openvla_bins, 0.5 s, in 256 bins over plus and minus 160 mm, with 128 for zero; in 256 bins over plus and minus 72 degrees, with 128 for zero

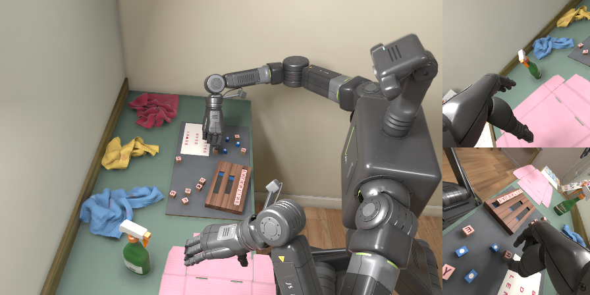R -19 -15 1382, -8 71 70, 6 70 -71, 15, tips 15 26 124, 15 68 125, 6 44 74, -10 40 66, -22 40 59. L -7 239 812, -8 71 70, 97 21 -10, 96, tips 15 12 123, 21 -106 124, 4 -106 125, -13 -107 122, -28 -104 102. Base. Camera 1014, 8 -71 -70

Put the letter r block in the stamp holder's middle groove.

127 141 141 128 128 128 40 128 128 128 128 128 128 128 128 128 128 128 128 128 128 128 128 128 128 128 128 128 255 128 128 128 128 128 128 128 128 128 128 128 128 128 128 128 128 128 128
